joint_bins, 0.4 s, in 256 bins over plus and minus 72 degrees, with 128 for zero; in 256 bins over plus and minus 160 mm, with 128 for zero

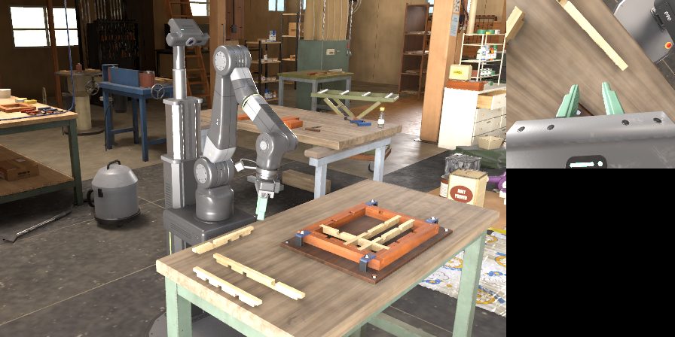R joints 0 22 101 -7 62 -51, 436 -87 96, -8 -12 -99, -83 56 0, 36. Torso joints 401. Base. Camera 1544 -1032 670, -74 61 -28, 63 77 1

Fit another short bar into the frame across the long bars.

141 118 150 106 106 73 83 128 128 128 128
